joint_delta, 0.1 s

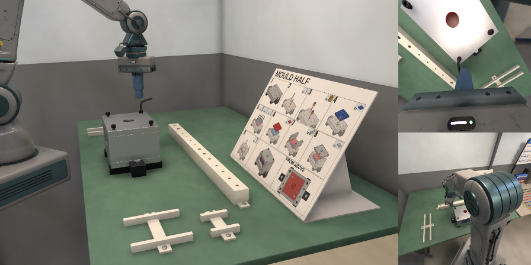R joints 38 9 7 116 -1 55 -44, 403 -214 1034, 0 0 -100, -23 97 0, 0. Torso joints 509. Base. Camera -532 -1006 1263, 82 50 -29, 51 -86 -3

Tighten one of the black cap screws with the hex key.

R514495490490503515479528 B500500500
